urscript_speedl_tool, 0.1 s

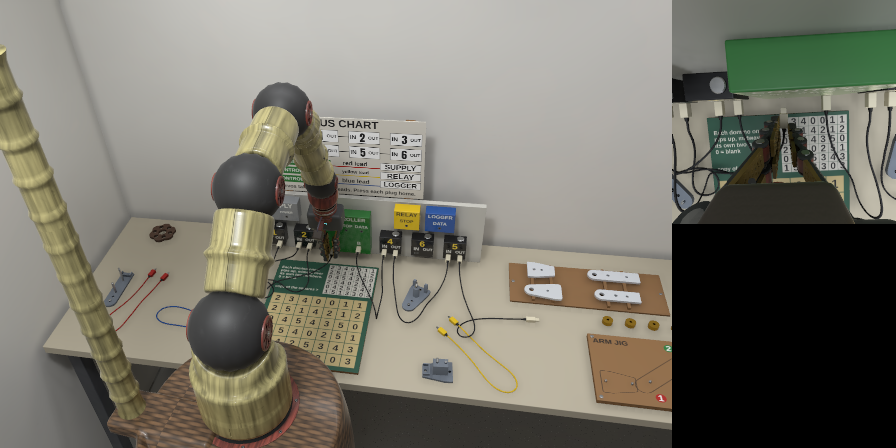R -78 1190 1339, 3 99 17, 98 0 -20, 12. Base. Camera 1264, -3 63 77, 100 5 0

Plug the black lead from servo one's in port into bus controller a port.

speedl(in_tool([0.008, 0.004, 0.023, 0.00, 0.00, 0.00]), a=5)
rq_move(255)
set_base([0.000, 0.000, 0.00])
